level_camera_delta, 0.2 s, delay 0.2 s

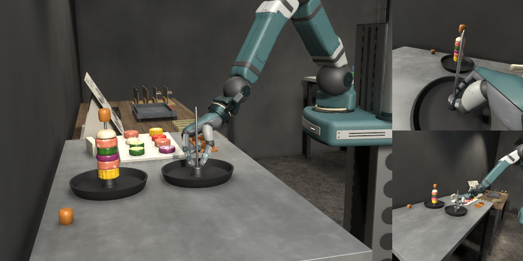R -4 310 1056, 0 84 -55, -100 -1 -2, 0, tips 12 37 123, 15 60 125, 7 45 63. Base. Camera 1200, -1 21 98, 100 3 0

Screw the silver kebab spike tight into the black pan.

R505508503486510499499t504517494i503480492m500500500
